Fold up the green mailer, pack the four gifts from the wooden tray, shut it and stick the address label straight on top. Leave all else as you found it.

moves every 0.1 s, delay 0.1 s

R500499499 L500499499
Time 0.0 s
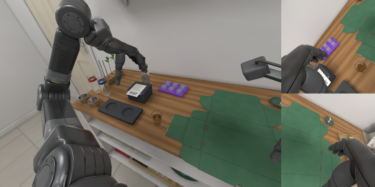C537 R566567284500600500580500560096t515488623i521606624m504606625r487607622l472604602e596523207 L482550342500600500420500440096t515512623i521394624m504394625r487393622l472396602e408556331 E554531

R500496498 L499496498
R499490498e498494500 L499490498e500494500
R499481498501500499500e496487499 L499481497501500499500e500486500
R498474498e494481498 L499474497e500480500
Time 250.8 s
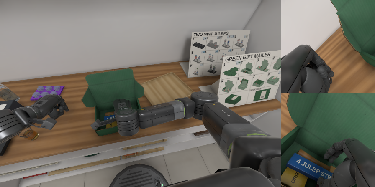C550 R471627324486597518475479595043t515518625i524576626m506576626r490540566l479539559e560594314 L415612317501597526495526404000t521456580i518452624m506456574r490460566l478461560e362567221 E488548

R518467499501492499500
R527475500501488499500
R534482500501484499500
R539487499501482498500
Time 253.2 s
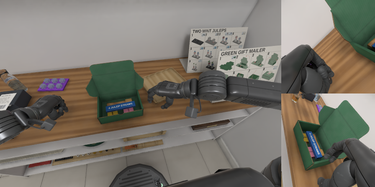C550 R516603322482598511415479549043t515518625i524576626m506576626r490540566l479539559e622561285 L415612317501596527495527404000t521456580i518452624m506456574r490460566l478461560e362566218 E488548

B471501506
B486500503
hold
hold
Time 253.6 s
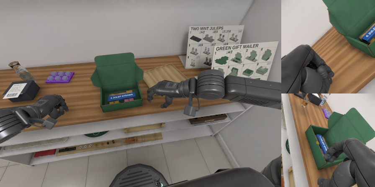C550 R516603323482598511416479549043t515518625i524576626m506576626r490540566l479539559e621561289 L415612319501596527495527404000t521456580i518452624m506456574r490460566l478461560e361567224 E488548

hold
hold
hold
hold
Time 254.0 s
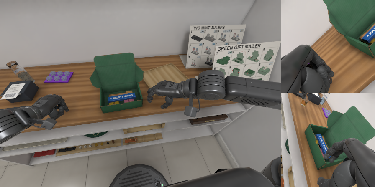C550 R516603322482598510415479549043t515518625i524576626m506576626r490540566l479539559e622561285 L415612317501597526495526404000t521456580i518452624m506456574r490460566l478461560e362566220 E488548

hold
hold
hold
hold
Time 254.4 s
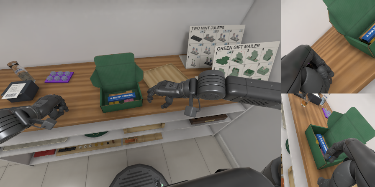C550 R516603322482598510415479549043t515518625i524576626m506576626r490540566l479539559e622561286 L415612317501596526495526404000t521456580i518452624m506456574r490460566l478461560e362567221 E488548

hold
Le501504499
Le502510498
Le503515497
Le504518497
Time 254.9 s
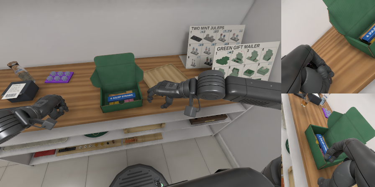C550 R516603322482598510415479549043t515518625i524576626m506576626r490540566l479539559e621561286 L415612317501596526495526404000t521456580i518452624m506456574r490460566l478461560e362568221 E488548

Le505520496
Le507523497
Le508526496
Le510530497
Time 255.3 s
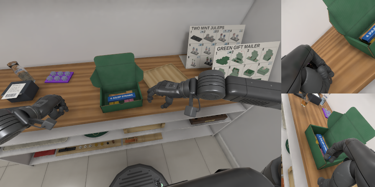C550 R516603322482598510415479549043t515518625i524576626m506576626r490540566l479539559e622561286 L415612317501596526495526404000t521456580i518452624m506456574r490460566l478461560e364576219 E488548

Le513533497
Le517537498
Le520539499
Le521538500
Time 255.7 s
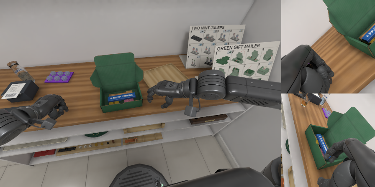C550 R516603322482598510415479549043t515518625i524576626m506576626r490540566l479539559e622561286 L415612317501596526495526404000t521456580i518452624m506456574r490460566l478461560e371592218 E488548

hold
hold
hold
hold
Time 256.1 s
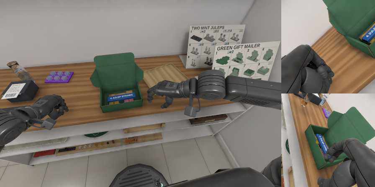C550 R516603322482598510415479549043t515518625i524576626m506576626r490540566l479539559e621561286 L415612317501596526495526404000t521456580i518452624m506456574r490460566l478461560e374598218 E488548

Re501503499
Re499511499 Le502503500
Re499516498
Re498519498
Re498519497
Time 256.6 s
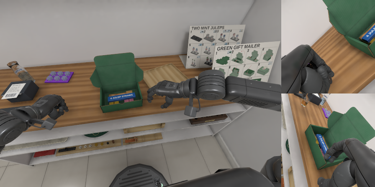C550 R516603322482598510415479549043t515518625i524576626m506576626r490540566l479539559e621564286 L415612317501597526495526404000t521456580i518452624m506456574r490460566l478461560e374598218 E488548

Re497521497
Re496522497
Re495524497
Re493526497
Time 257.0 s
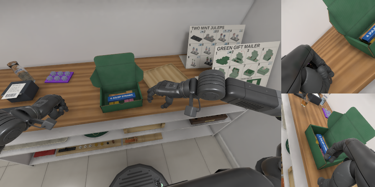C550 R516603322482598510415479549043t515518625i524576626m506576626r490540566l479539559e620572285 L415612317501596526495526404000t521456580i518452624m506456574r490460566l478461560e374598218 E488548

Re491529496
Re489531496
Re487533495
Re483536495
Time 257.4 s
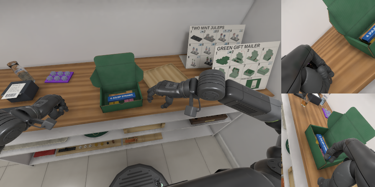C550 R516603322482598510416479549043t515518625i524576626m506576626r490540566l479539559e617583283 L415612317501596526495526404000t521456580i518452624m506456574r490460566l478461560e374598218 E488548

Re483533495
hold
hold
hold
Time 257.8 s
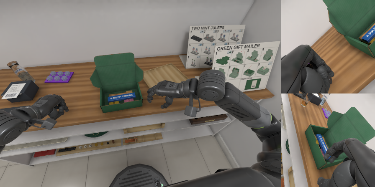C550 R516603322482598510416479549043t515518625i524576626m506576626r490540566l479539559e612594281 L415612317501596526495526404000t521456580i518452624m506456574r490460566l478461560e374598218 E488548

Lt500500502i499497501
Lt499501516i499484504m500500510
Lt497517536i500467504m499489532
Lt495545540i502453500m499460546l501500500
